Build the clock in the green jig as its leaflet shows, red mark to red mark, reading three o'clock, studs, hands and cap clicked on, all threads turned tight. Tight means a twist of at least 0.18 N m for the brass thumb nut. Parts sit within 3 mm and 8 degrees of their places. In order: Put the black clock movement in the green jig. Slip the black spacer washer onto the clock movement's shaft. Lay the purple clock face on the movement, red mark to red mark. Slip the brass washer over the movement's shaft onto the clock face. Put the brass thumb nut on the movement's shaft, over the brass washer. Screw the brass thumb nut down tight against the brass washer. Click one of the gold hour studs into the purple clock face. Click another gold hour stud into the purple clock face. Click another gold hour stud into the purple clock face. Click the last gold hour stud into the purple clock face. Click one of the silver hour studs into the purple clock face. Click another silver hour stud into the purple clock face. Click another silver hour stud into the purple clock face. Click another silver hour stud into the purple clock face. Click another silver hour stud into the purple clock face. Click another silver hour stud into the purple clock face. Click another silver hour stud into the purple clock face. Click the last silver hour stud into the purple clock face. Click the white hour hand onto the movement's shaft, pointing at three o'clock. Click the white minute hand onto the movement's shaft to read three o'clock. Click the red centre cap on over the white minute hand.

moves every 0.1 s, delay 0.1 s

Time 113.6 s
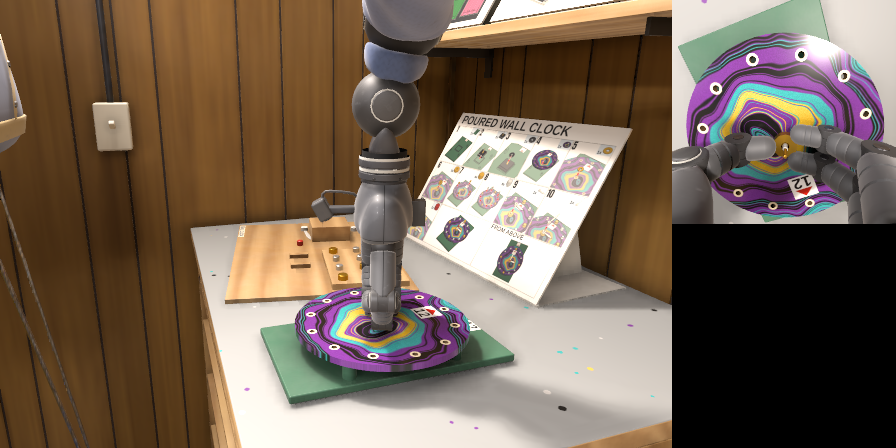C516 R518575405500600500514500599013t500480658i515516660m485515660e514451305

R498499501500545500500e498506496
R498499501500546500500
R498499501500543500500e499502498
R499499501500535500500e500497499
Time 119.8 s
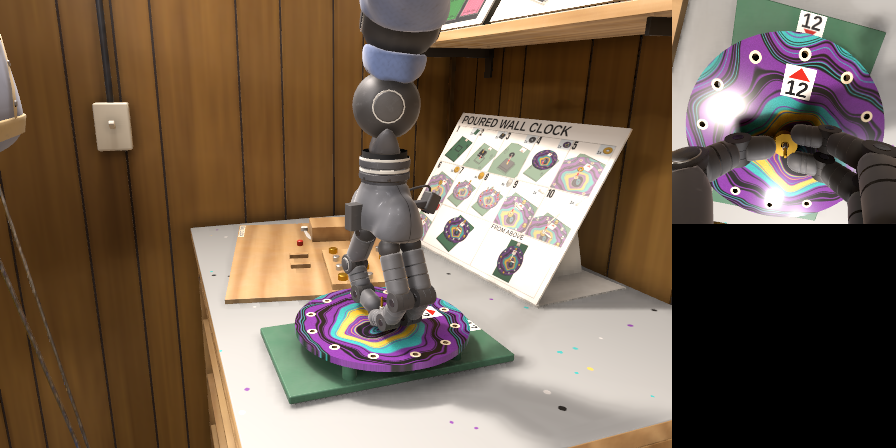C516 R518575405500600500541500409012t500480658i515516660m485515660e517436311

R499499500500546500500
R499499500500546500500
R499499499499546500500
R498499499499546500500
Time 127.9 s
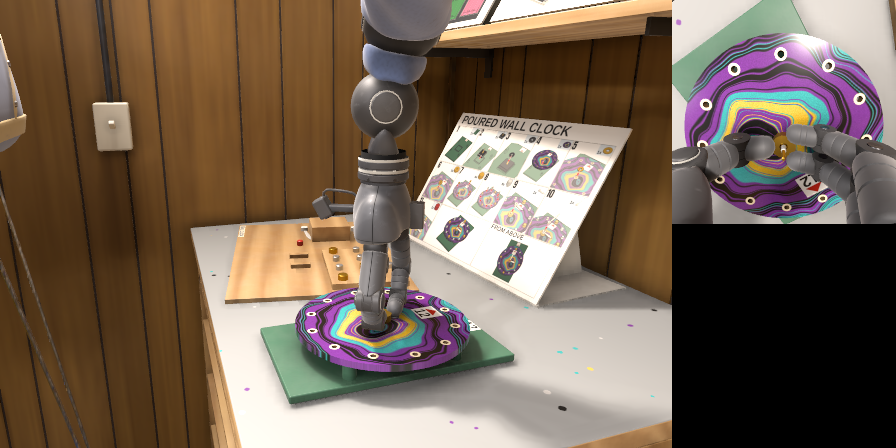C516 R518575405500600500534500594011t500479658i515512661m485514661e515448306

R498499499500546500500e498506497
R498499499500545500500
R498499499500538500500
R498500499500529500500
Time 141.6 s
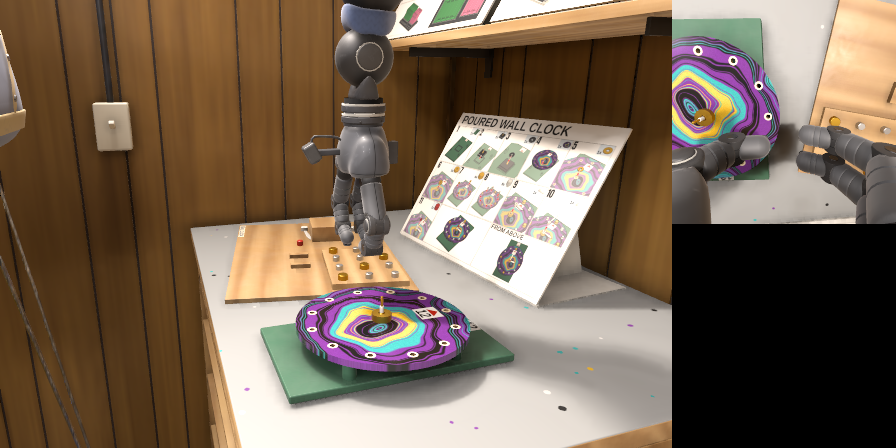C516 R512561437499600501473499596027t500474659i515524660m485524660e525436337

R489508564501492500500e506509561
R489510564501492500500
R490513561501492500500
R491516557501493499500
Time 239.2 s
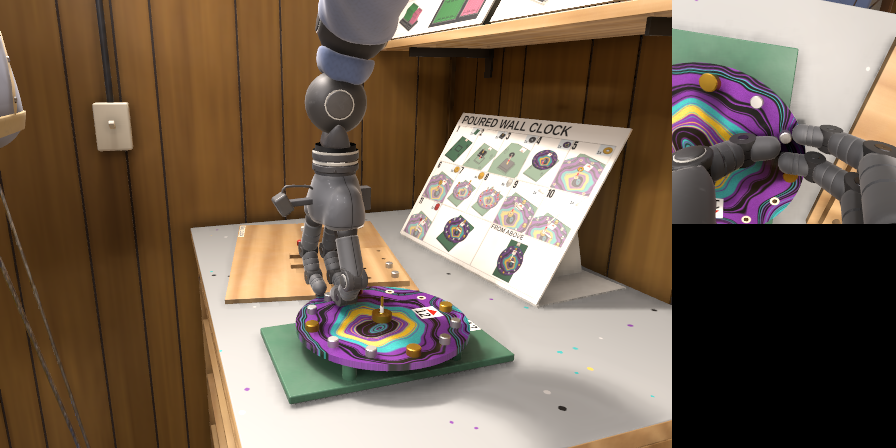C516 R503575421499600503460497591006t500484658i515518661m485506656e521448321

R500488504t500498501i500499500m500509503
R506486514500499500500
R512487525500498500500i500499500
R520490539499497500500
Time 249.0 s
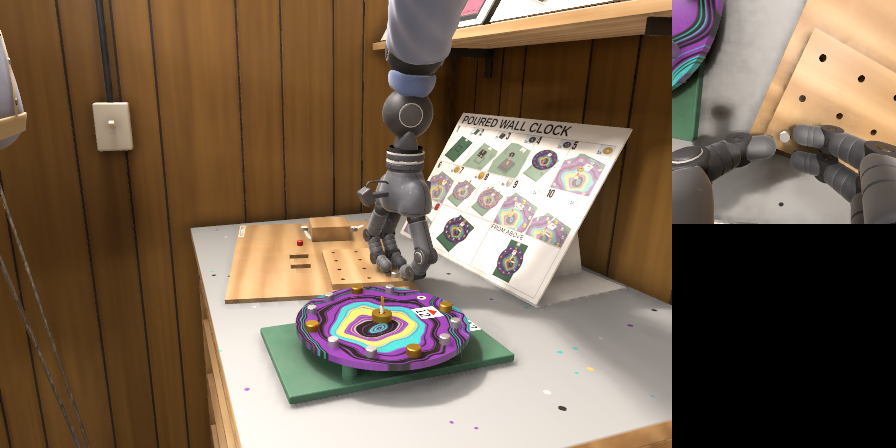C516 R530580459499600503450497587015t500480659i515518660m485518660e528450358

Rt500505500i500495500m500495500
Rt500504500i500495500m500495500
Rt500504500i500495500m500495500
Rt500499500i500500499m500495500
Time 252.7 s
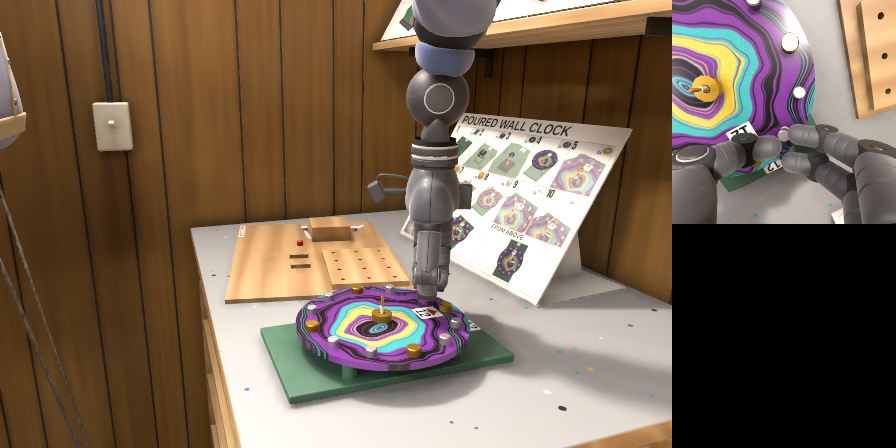C516 R536573422501600503521497598003t500486659i515513660m485509658e521448320

R499502501t500509495i500490496m500495498
R498503501t500509495i500490495
R498503500
R498504500i500489495
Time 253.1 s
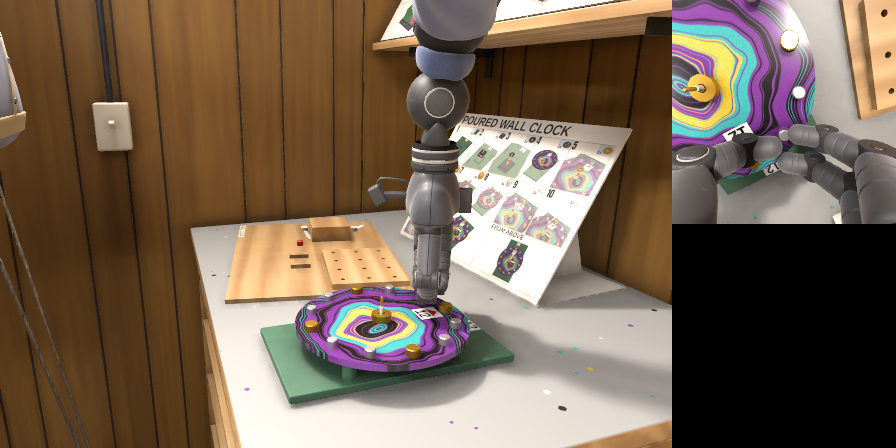C516 R536574422501600503521497598000t500486659i515513660m485504657e521448321

R498506500m500499500
R498507501
hold
R498506501t500509495i500489496
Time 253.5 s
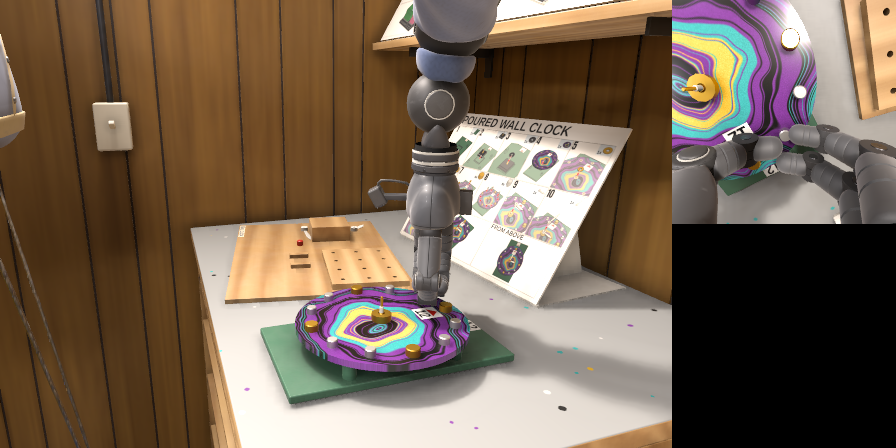C516 R536575422501600503521497598000t500487658i515514660m485503656e521449320

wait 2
R498503501t500505498i500494499
R498501501t500500501i500499500
R498498501t500498500i500501500m500502500
R498497501t500497500i500503500m500503500
R498497501t500496499i500505500m500505500
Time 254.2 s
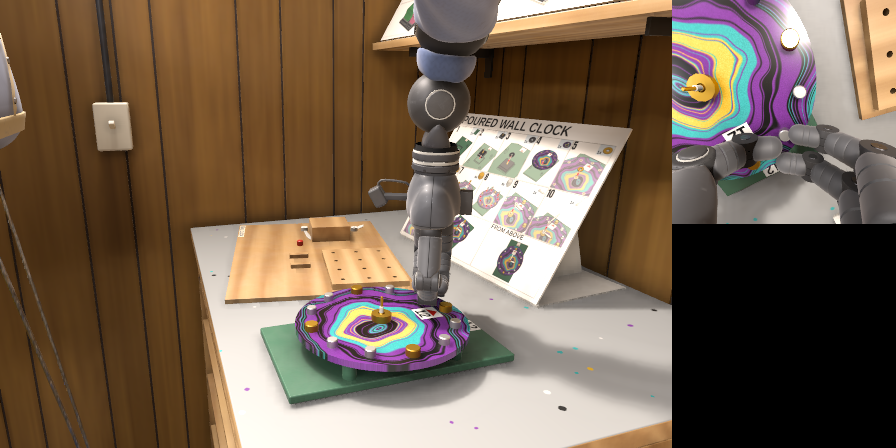C516 R536575422501600503521497598000t500486658i515514660m485503656e521449320

R498496501t500492500i500509500m500514502
R498491501i500505500m500514502
R498487504m500512503
R497486516500498500500
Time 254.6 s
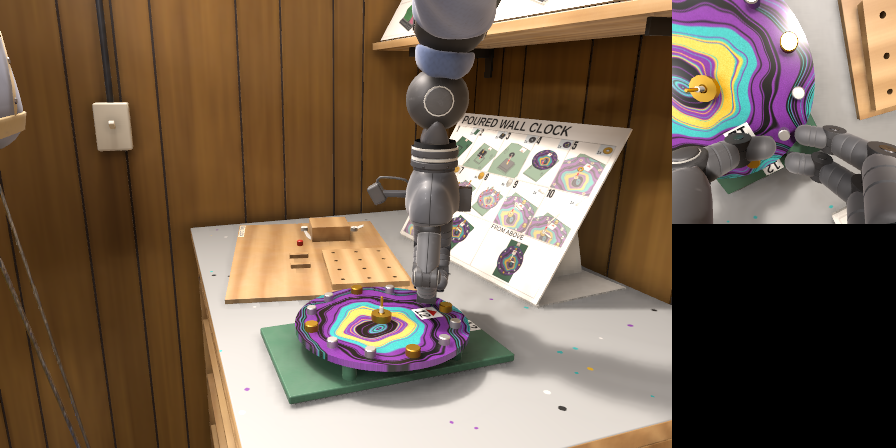C516 R536573422501600503521497598016t500479658i515521660m485515658e521448320

R495487530500496500500e508495526
R493489546499494500500e512495543
R491491557499493500500e513498554
R490494563500492500500e511501558
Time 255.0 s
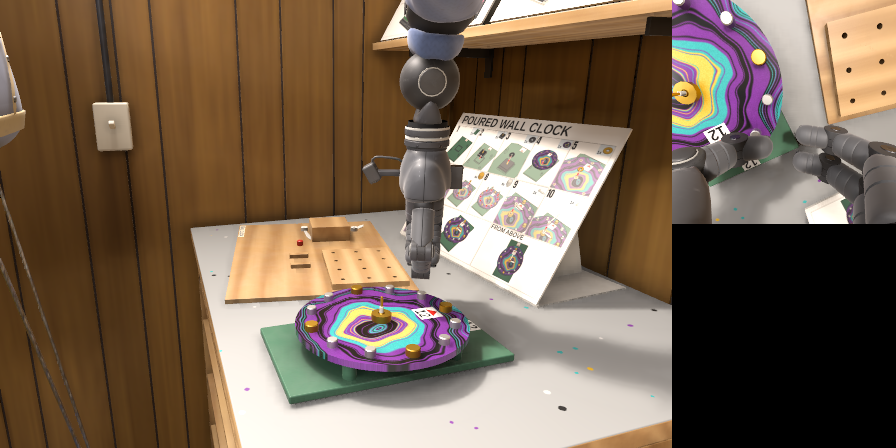C516 R534568435501600503515497599021t500477658i515521660m485521660e524445332

R490495564500491500500m500501500e508501560
R489497565500491500500e505501562
R487499565501491500500e502506559
R488499565501492499500e499504560
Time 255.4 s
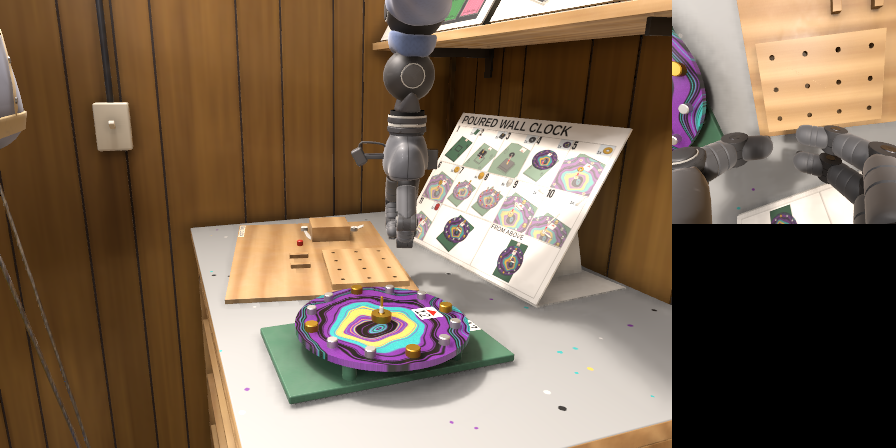C516 R530567462500600502502498600022t500477658i515521660m485521660e528445359

R488501564501492499500
R488501565501491499500
R487503564500491499500
R487504564500491499500e486506565
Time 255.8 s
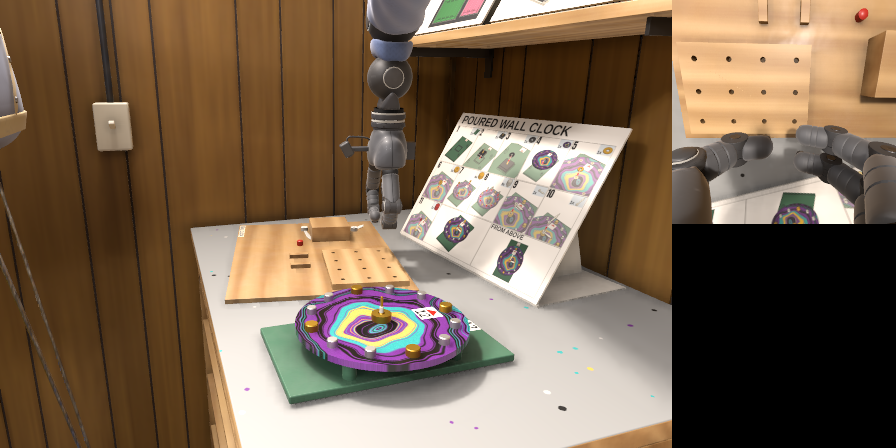C516 R525567491499600503489497599022t500477658i515521660m485521660e526447387

R486506564501491500500e483506563
R486509561501492499500e480509560
R486510556501493499500e478510556
R485513545501494499500e479510545
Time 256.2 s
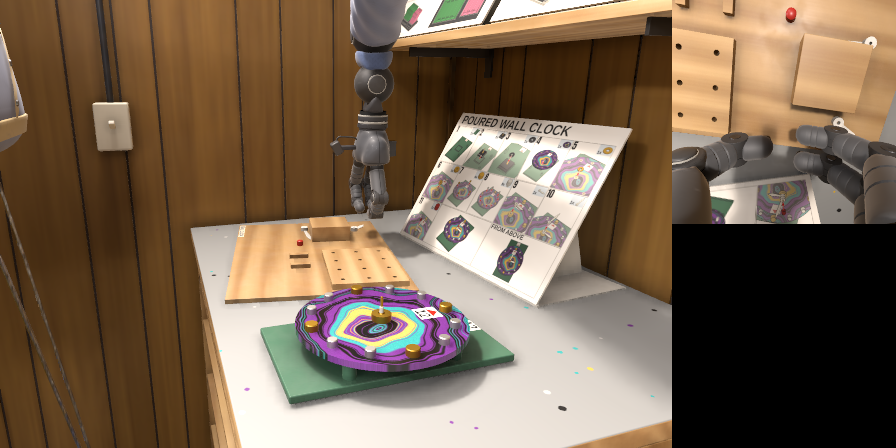C516 R520571519499600502476498597022t500477658i515521660m485521660e519449415

R486513533501495499500e483512533
R490513519501497499500e489513520
R494512508501498499500
R498507503
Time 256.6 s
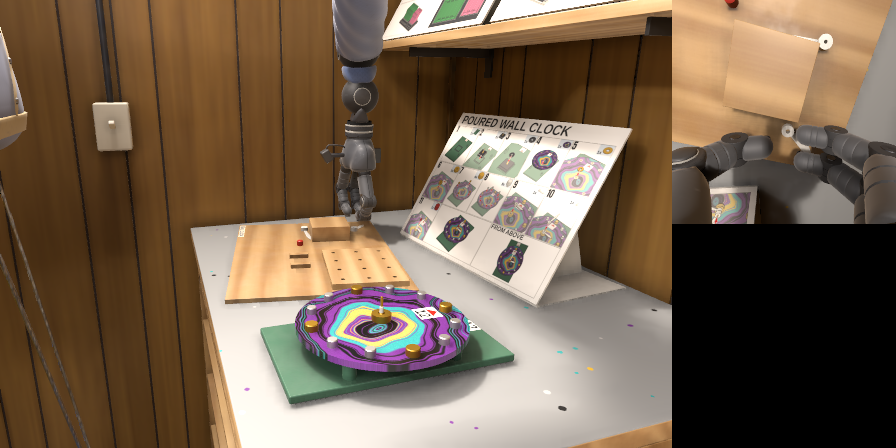C516 R514577535499600502468498595022t500477658i515521660m485522660e511454431

R497506500
hold
hold
hold
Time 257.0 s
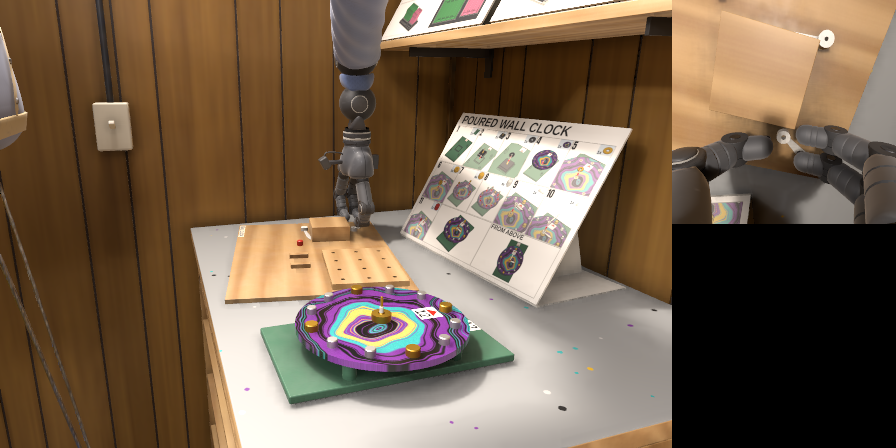C516 R514580536499600503467497595022t500477658i515521660m485522660e511455432

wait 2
R500499500
hold
R499499499
hold
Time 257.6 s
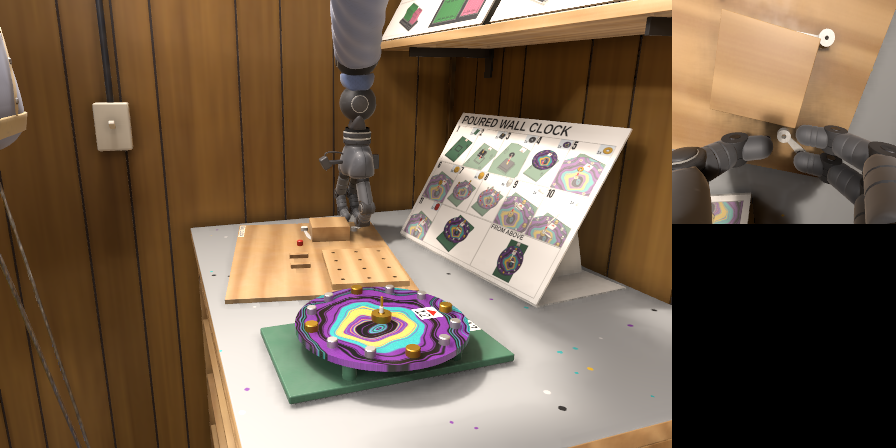C516 R514580536499600503468497595022t500477658i515521660m485522660e511455431

hold
R501502501
R503505501
R502505501
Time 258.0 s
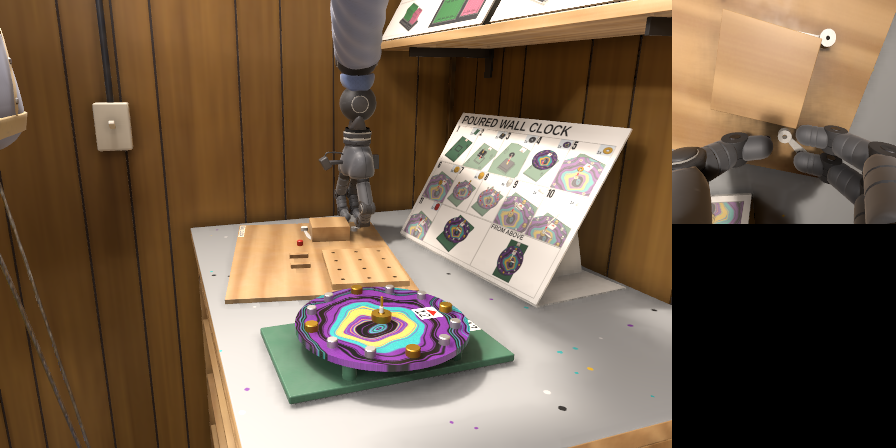C516 R514580535499600503468497595022t500477658i515521660m485522660e511456431

R500504500
R499502500
hold
hold
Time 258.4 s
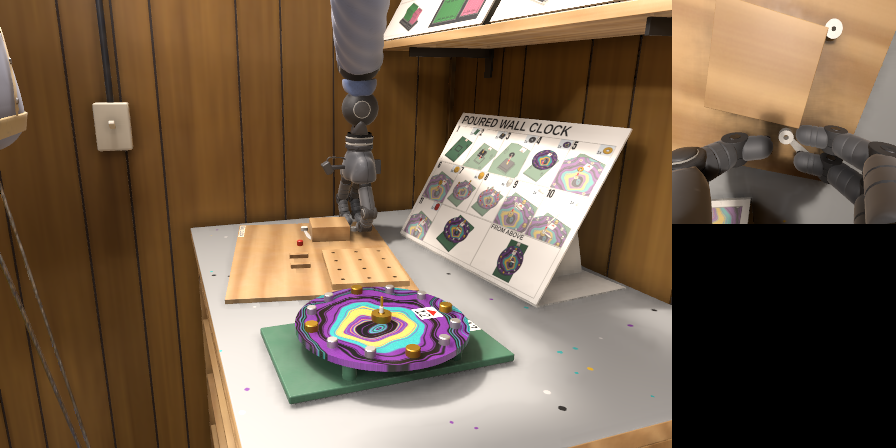C516 R515583536499600503468497595022t500477658i515521660m485522660e510457432

Rt500504500i500496500m500496500
Rt500505500m500495500
Ri500496500
Rt500503500i500496500m500495500
Rt500503500i500496500m500495500
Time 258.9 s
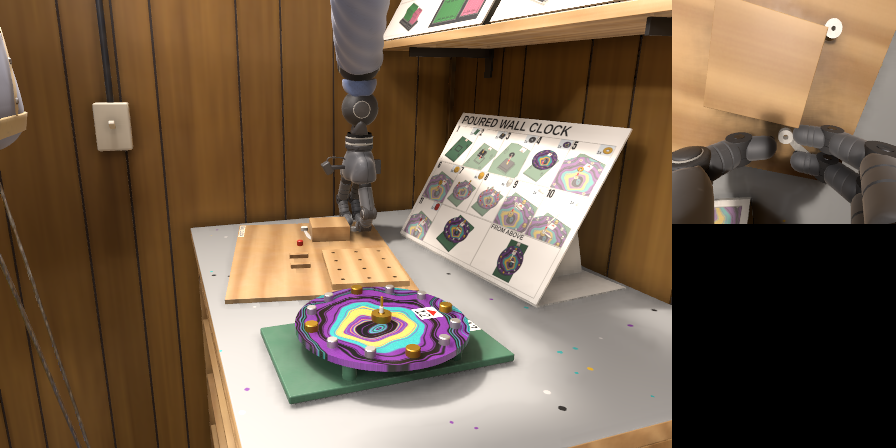C516 R515583536499600503468497595014t500481658i515518660m485517660e510457432

Rt500503500i500496500m500495500
Rt500503500i500496500m500495500
Rt500499500i500500501m500495500
Rm500495500
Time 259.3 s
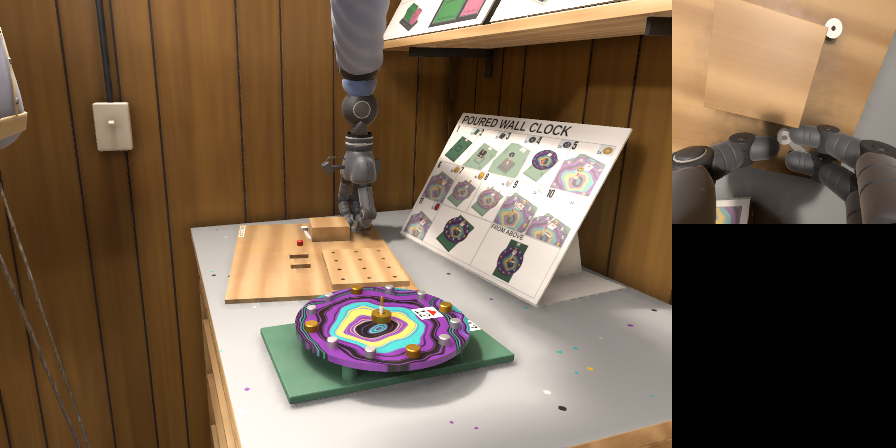C516 R515583536499600503468497595007t500484659i515514660m485512660e510457432

Rt500501499i500499499m500501500
Rt500504498i500497498m500500499
Rt500505498i500496498m500499499
Rt500501500i500499499m500499500
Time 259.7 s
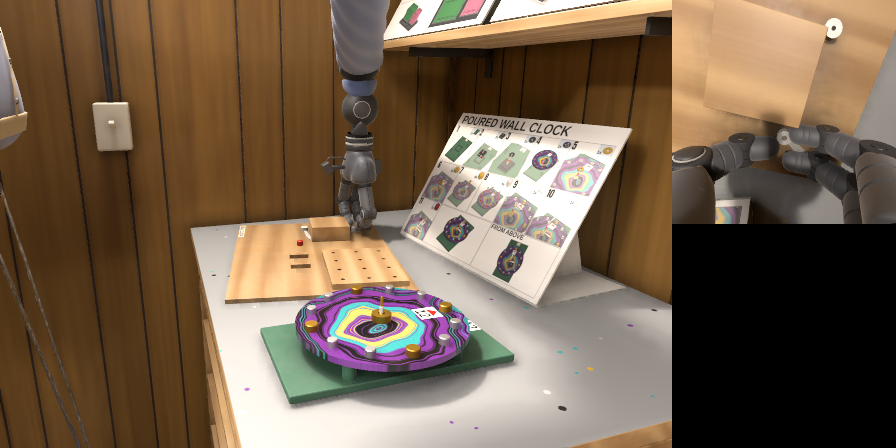C516 R515583536499600503468497595005t500484658i515514660m485510660e510457432

Rt500502499i500497499m500498500
R499498500
R500491499500499500500t500503498i500496498m500498499
R501483497500496500500
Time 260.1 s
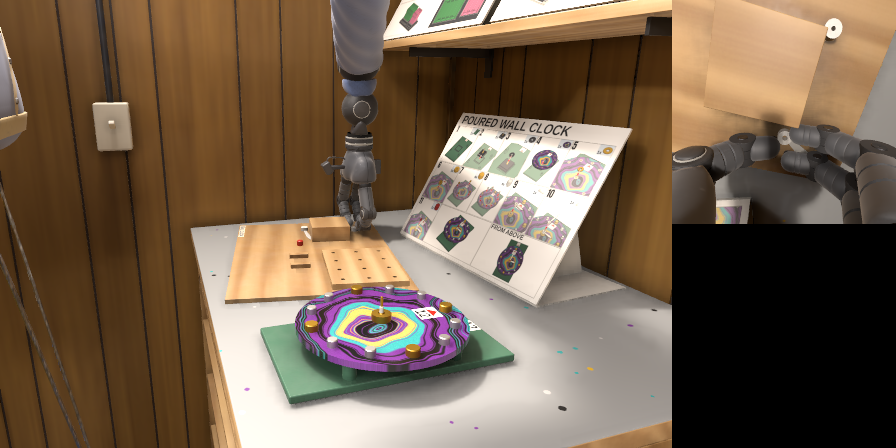C516 R515583536499600503468497595004t500484658i515515661m485508659e510457432

R504478490500487500500
R506477481500478500500i500495498
R506479470500470500500t500503499m500499500e513472477
R505482461500463500500e515469471
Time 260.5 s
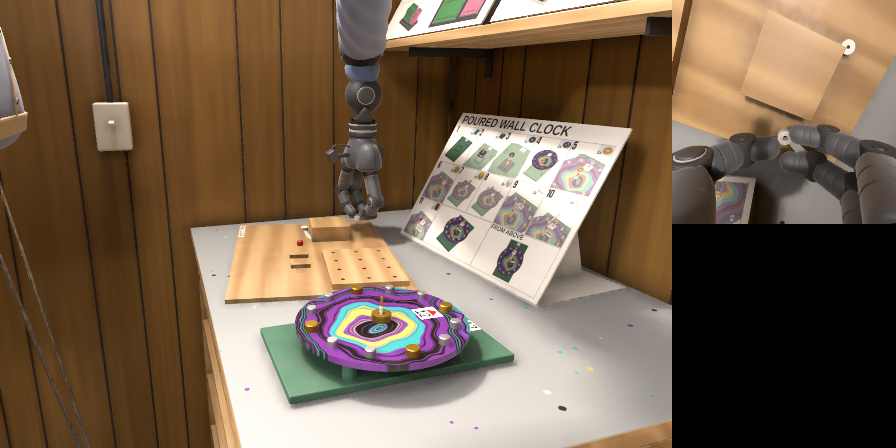C516 R517574531499600503450497587003t500485658i515515661m485507659e513450427

R503485456499460500500e514471468
R502488454499459500500e512471467
R500490452499458501500e510471467
R500489453499458501500
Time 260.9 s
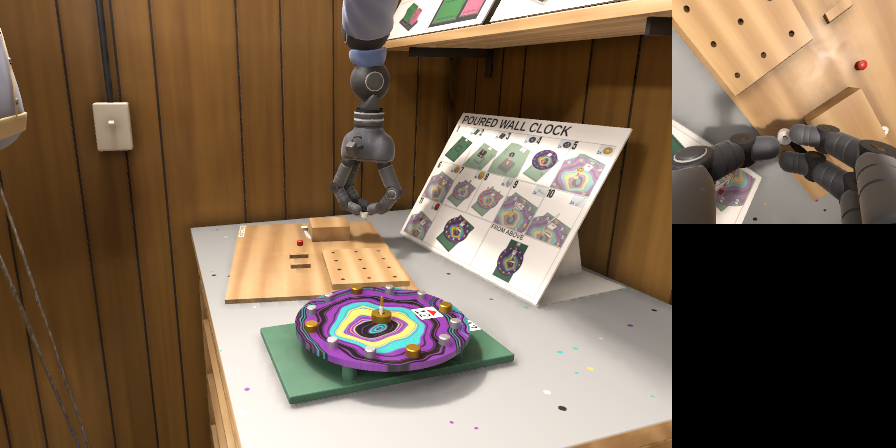C516 R519568512498600502410498543003t500485659i515515661m485506659e520435412

R499492453499458500500
R499493452500459500500
R500493451500459500500e503473470
R499494451499458500500
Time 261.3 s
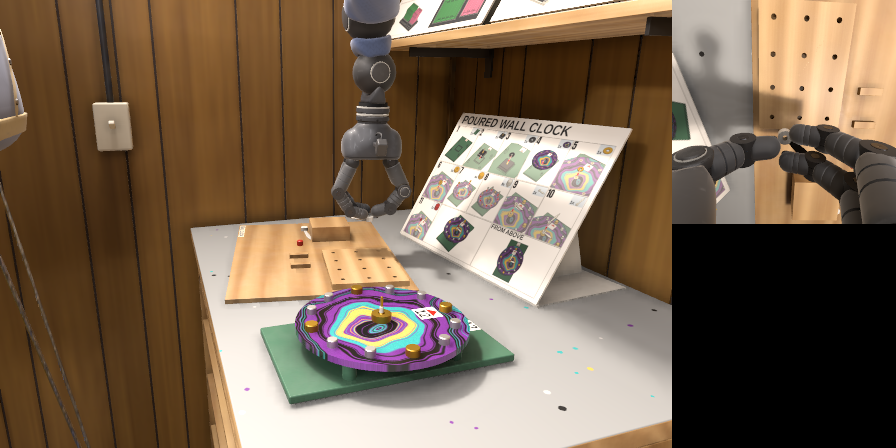C516 R519565491498600500402498481003t500485659i515515661m485506659e523422396

R498494452499458500500
R498495452499459501500
R499495451499459500500e498475472
R499495451499458500500
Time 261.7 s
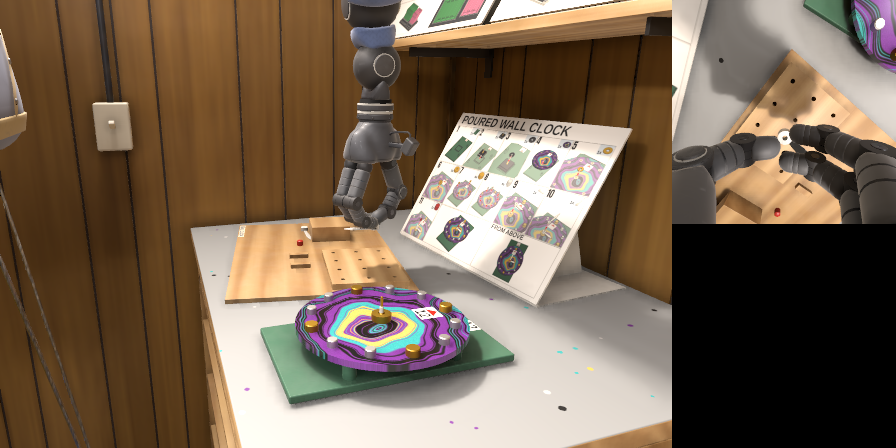C516 R519563468498600498433498426003t500485659i515515661m485506659e523410383

R498495451499458500500
R497497451499458500500
R498497450500459500500e495482468
R498497450500459500500e493480469
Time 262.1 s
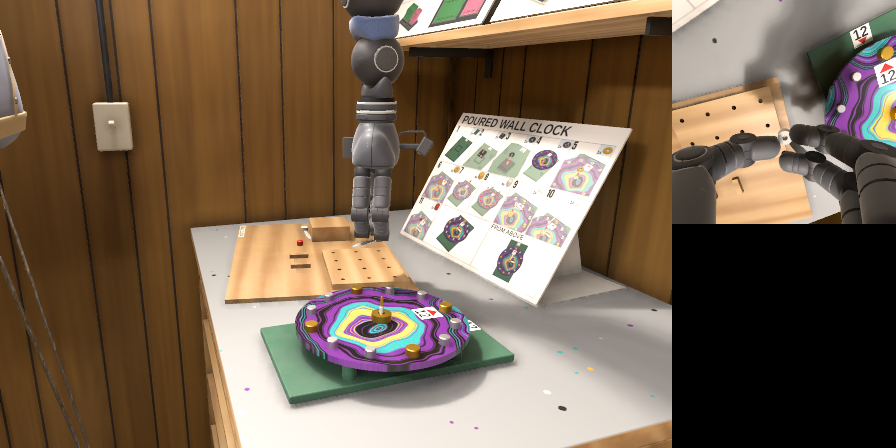C516 R519561446500600497492497400003t500485659i515515661m485506659e521399369

R497497450499458500500e493483469
R497498451499458500500e494488467
R498499453499460500500e495494461
R498499456499464500500e496505452
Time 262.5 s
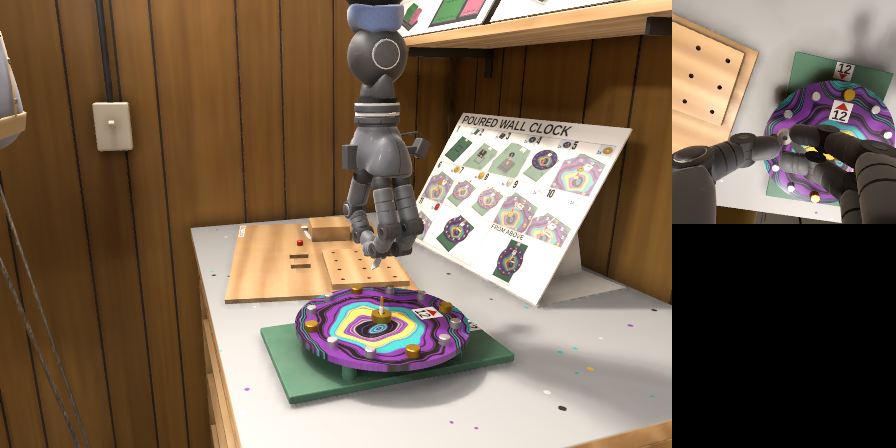C516 R518561424502600498553497415003t500485659i515515661m485506659e518391355

R498500463499470500500e498518446
R498501471499476500500e499525449
R499502481499483500500e500522464
R499503488499490500500e500516478
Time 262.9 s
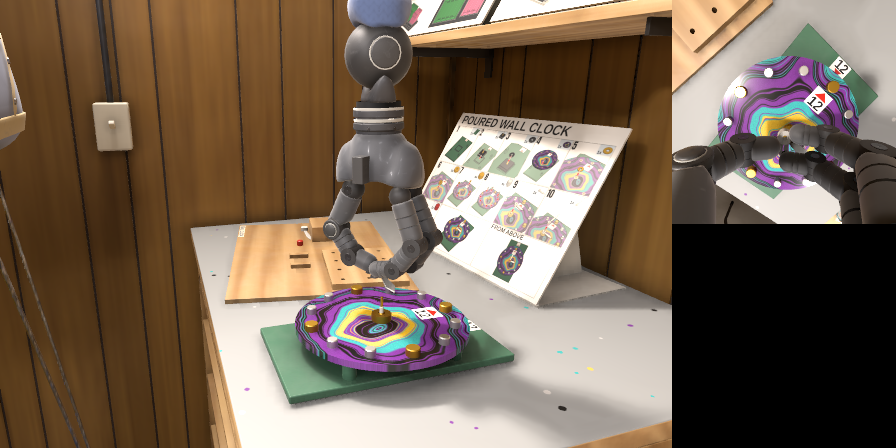C516 R517561407502600499586497449003t500485659i515515661m485506659e516396333

R498503495500495500500e500514486
R498503499e501515490
Re501510494
hold
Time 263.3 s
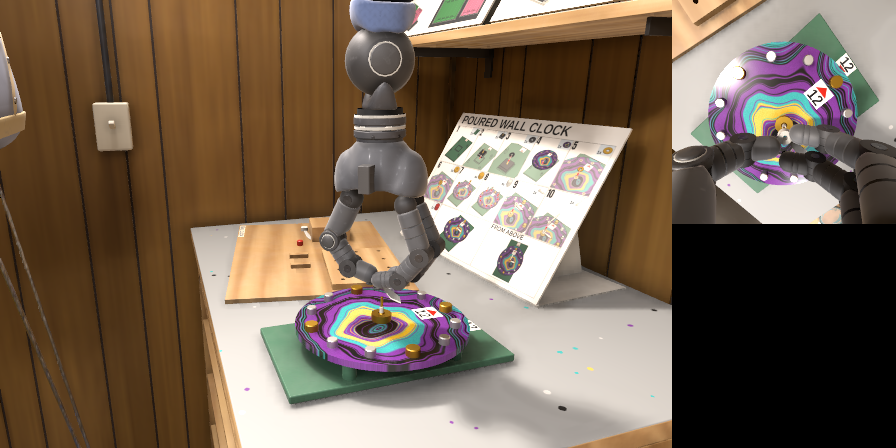C516 R517563404502600499591498458003t500485659i515515661m485506659e516402325

R499499501
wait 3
R499498501
Rt500504499i500494497
hold
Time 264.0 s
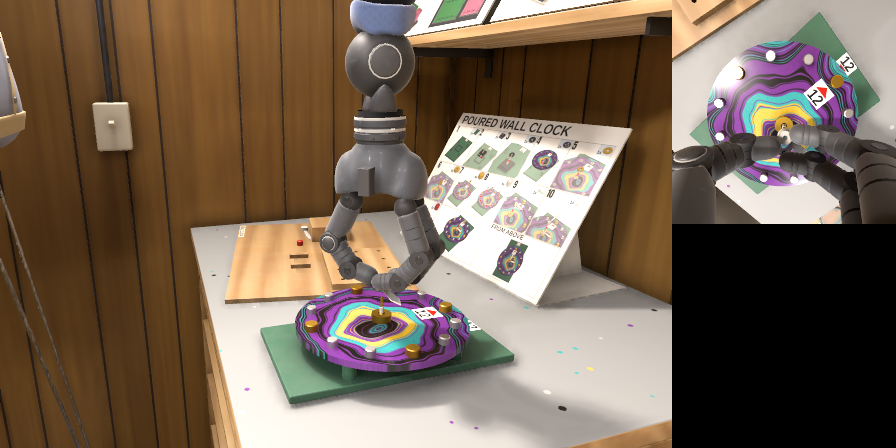C516 R517563404502600499591498458003t500485659i515515661m485506659e516403325

hold
R498503500499502499500e502510497
R498507500499503499500e503518493
R498508500e503519492
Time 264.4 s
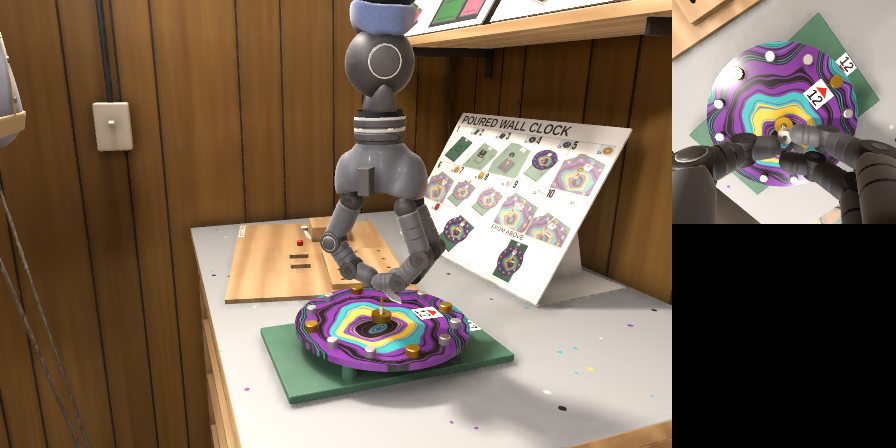C516 R517564404503600499590497457003t500485659i515515661m485506659e517404325

R499506500e502517491
R499505501e501516490
R498505501e501517491
R499503501e501516491
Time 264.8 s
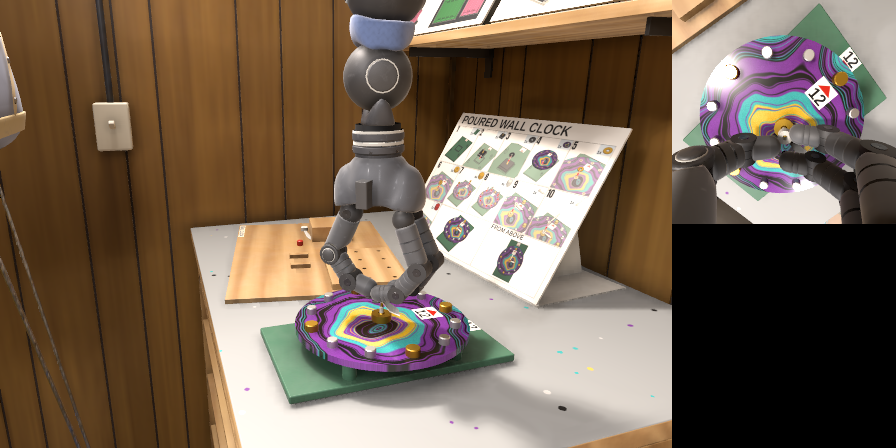C516 R517568404503600498589497455003t500485659i515515661m485506659e518411322

R499503501e501515492
R499503500e500515491
R498503499e499515489
R498502499e499514491
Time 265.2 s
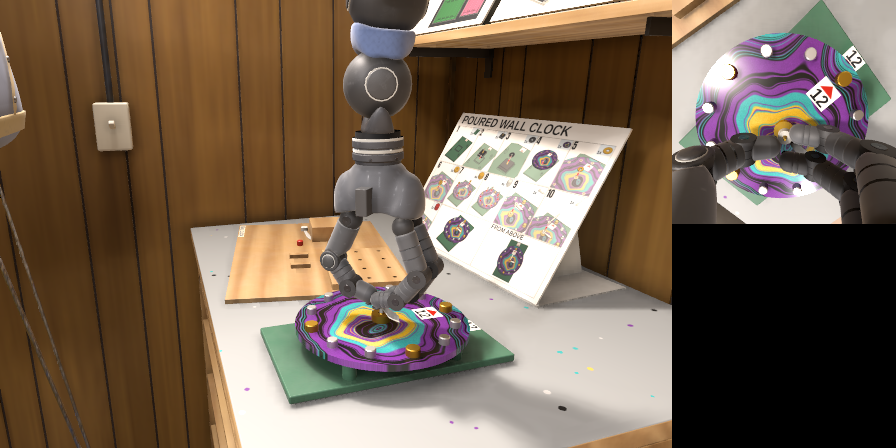C516 R517569404503600498589497455003t500485659i515515661m485506659e518417319

R499500500e499512491
hold
hold
hold
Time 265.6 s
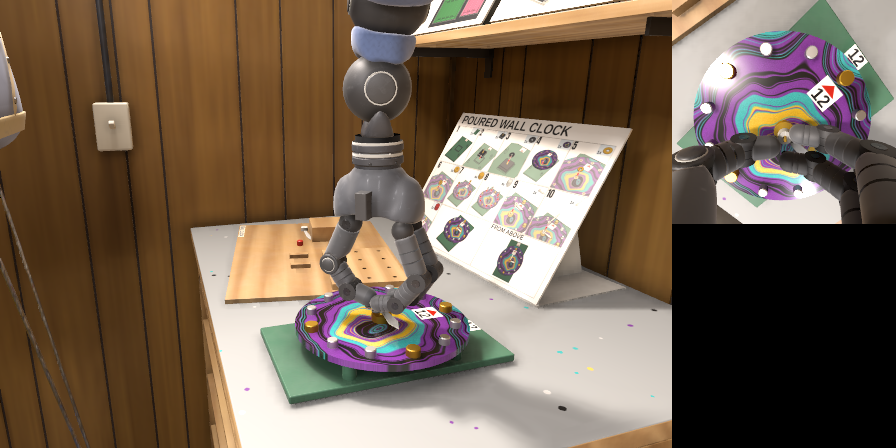C516 R517570403503600498589497455003t500485659i515515661m485506659e518422316

Re499508495
R499500501
R499500500e499508493
hold
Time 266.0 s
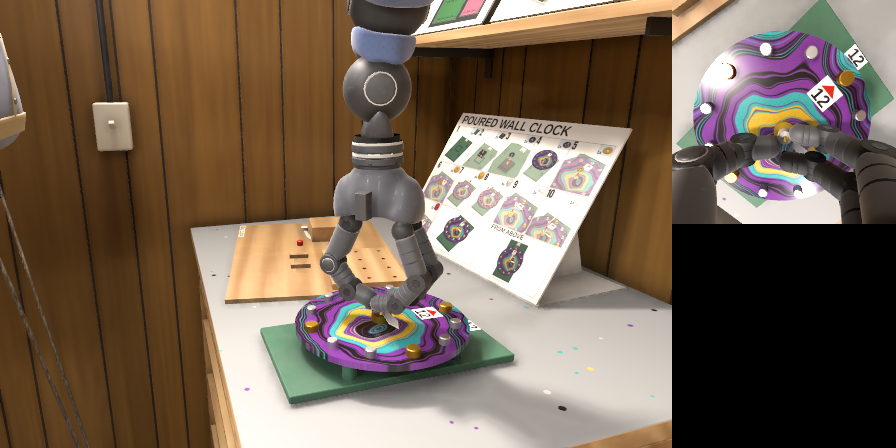C516 R517570403503600498589497455003t500485659i515515661m485506659e518423316

hold
hold
R498501500t500506496i500492496m500498499e499507495
R498502500t500510494i500490495m500495498e499512493
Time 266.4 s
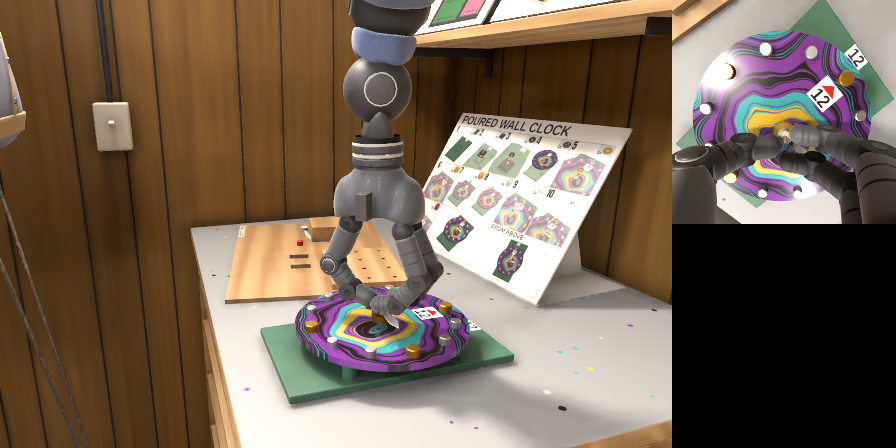C516 R517571403503600499589497455003t500485659i515515661m485506659e518424315

R499501500
Rt500510494i500489495m500496498
hold
Ri500488494
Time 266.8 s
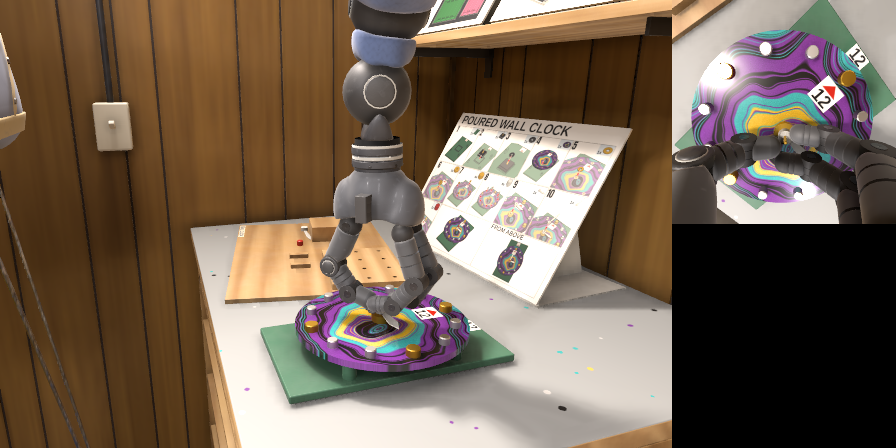C516 R517571404503600498589497455000t500485659i515515661m485501656e518427314

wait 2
Rt500515490i500484491m500496497
Rt500519487i500481489m500493495
R499502500m500493496
R499504500t500520487i500480489
R499505500m500494497
R499507500t500519487
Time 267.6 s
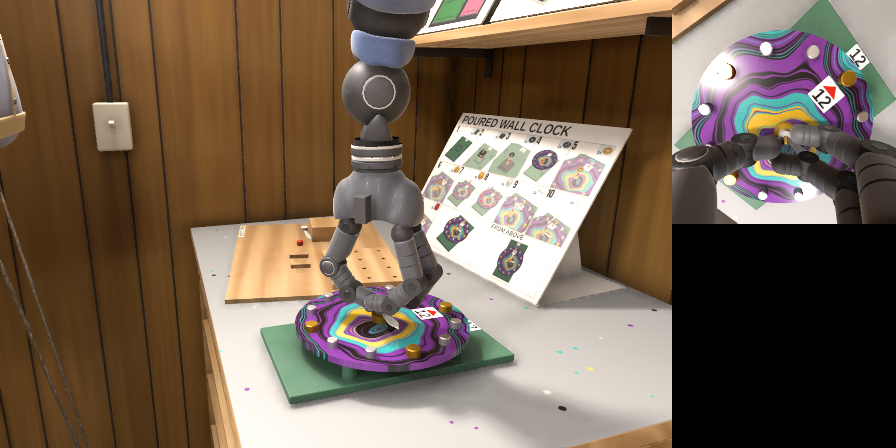C516 R517571404503600499589496456000t500486659i515515661m485498655e518427314

R499509499
R499510499
hold
R500508498
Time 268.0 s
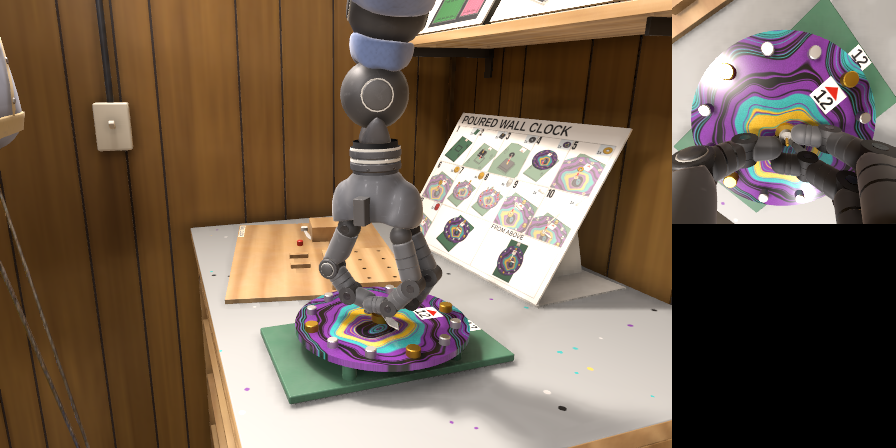C516 R517572404503600499590496456000t500487658i515516661m485498655e518428314

hold
hold
R500504498t500510495i500489495m500497498
R500501498t500499500i500499500m500499500
R500499498t500498500i500501500m500502500
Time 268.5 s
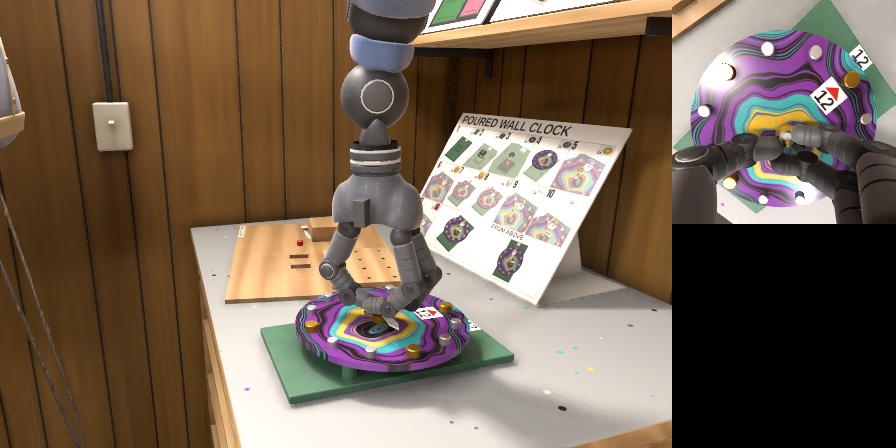C516 R517572404503600499590497456000t500486658i515516661m485498655e518428314

R499496498t500497500i500503500m500503500
Rt500497499i500505500m500505500
R498496502t500493500i500509500m500514502
R498492502i500506499m500519503
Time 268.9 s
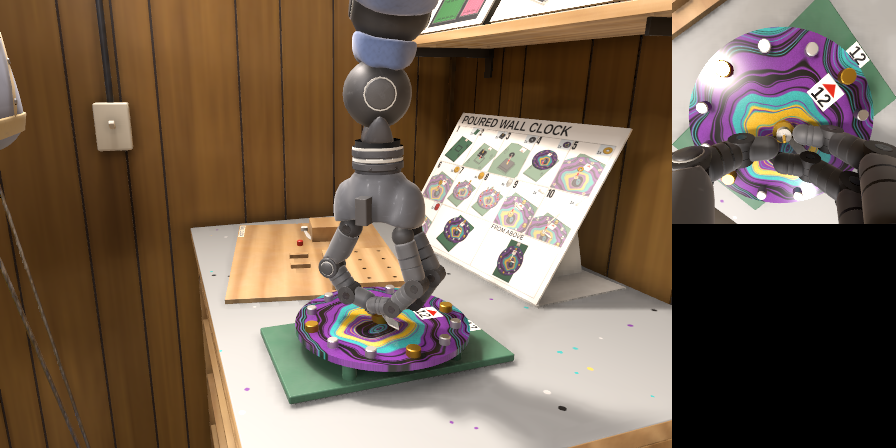C516 R517572403503600498589497455005t500483657i515519661m485501655e517428313

R498487503500501500500i500501500m500517504
R496483509500505500500i500498500
R494481518500509500500i500498500m500505502
R489482534500515500500e510492531
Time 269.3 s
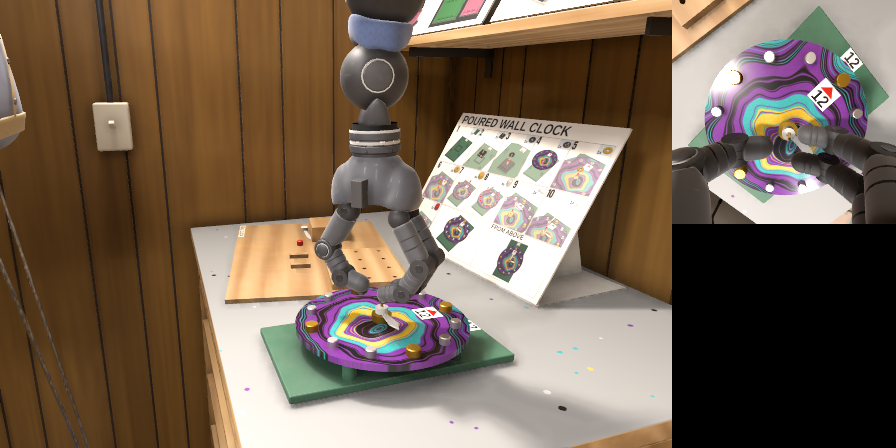C516 R516566406503600499587497451021t500477658i515522661m485519659e517425314

R484485550500521501500e514495547
R482490559499525501500m500501500e516501556
R482493562500526500500e514506559
R481494563500526500500e512507559
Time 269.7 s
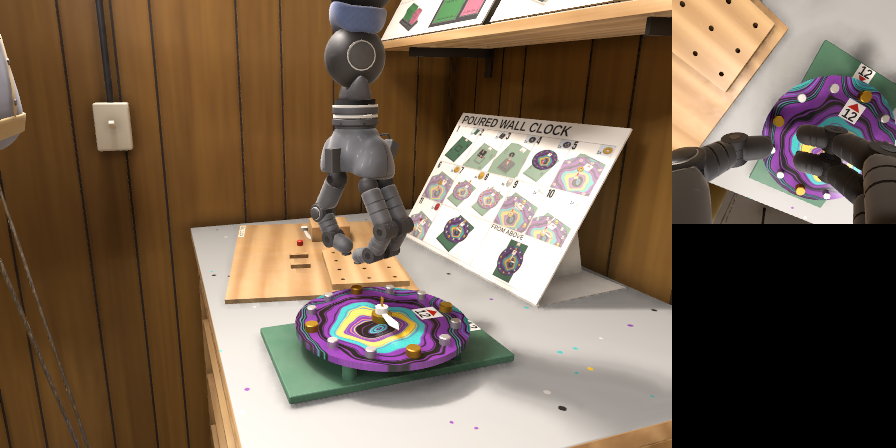C516 R510561428502600497566497425022t500477658i515522661m485521660e523423333

R480497562500527500500e509511559
R481499563500527500500e506512559
R482500563500526500500e503513558
R481501563501526500500e499515559
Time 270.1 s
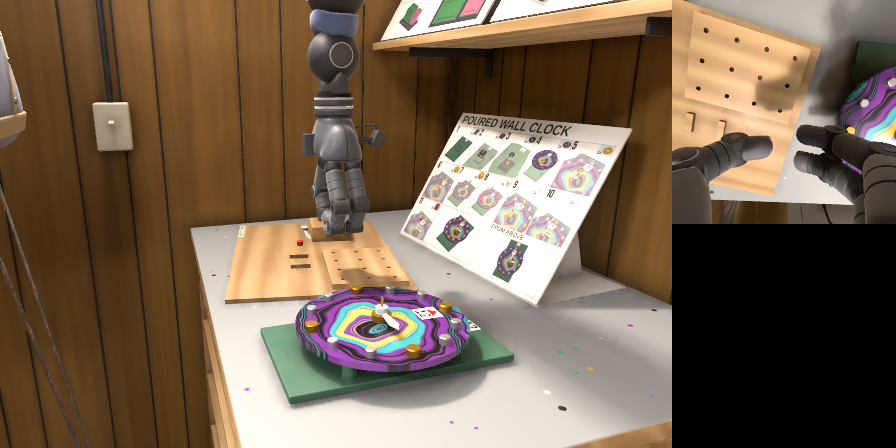C516 R502560455500600496530497405022t500477658i515522661m485521660e527426362

R481502563501526500500e497516556
R482504563501526500500
R483505563500526499500
R482506562500526499500
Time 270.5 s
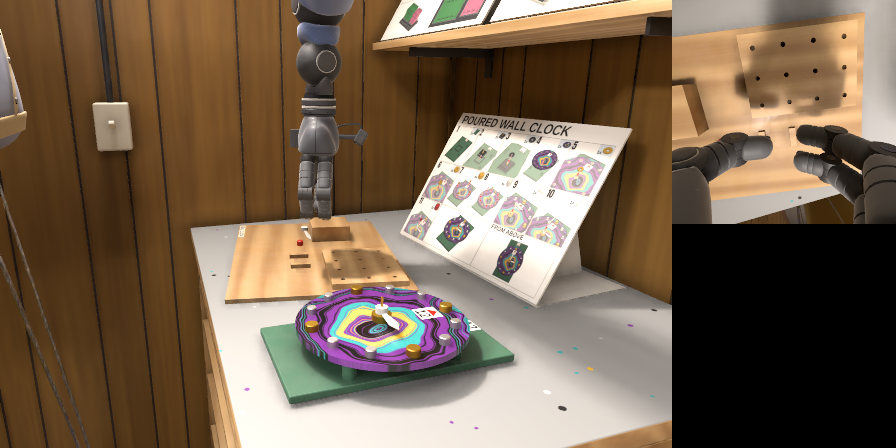C516 R495562483499600497490497401022t500477658i515522661m485521660e526433388

R483507563501526499500e486516554
R483510563501526500500e481504558
R484511562501526500500e479506556
R487513559501525499500
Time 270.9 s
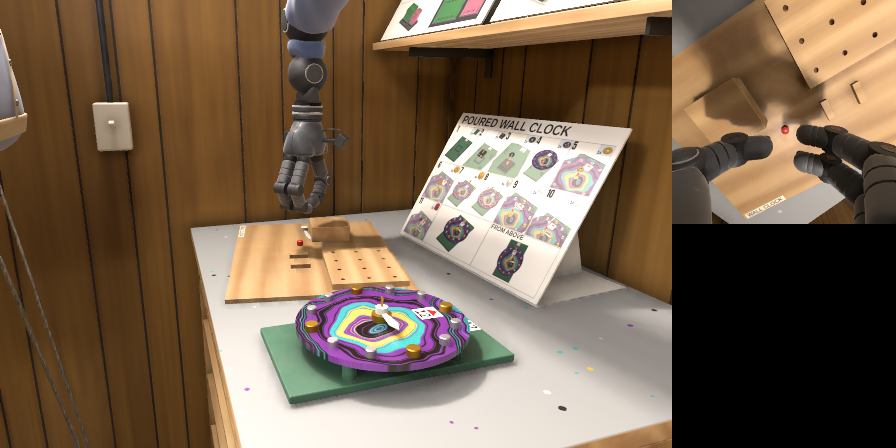C516 R488566511498600497452496412022t500477658i515522661m485521660e519438415

R489517554501523499500
R493519543501519499500
R496519530501514499500
R499517517501509499500
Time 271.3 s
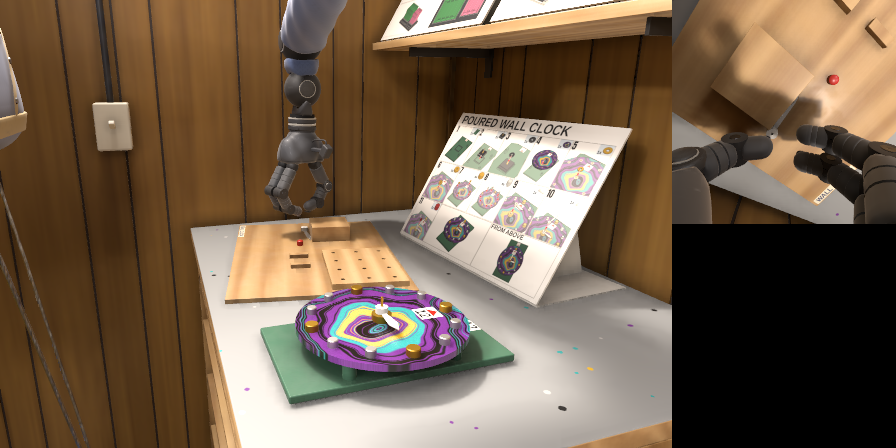C516 R484574533497600497426496433022t500477658i515522661m485521660e509448435

R500513508501504499500
R501508502501501499500
R500505500
hold
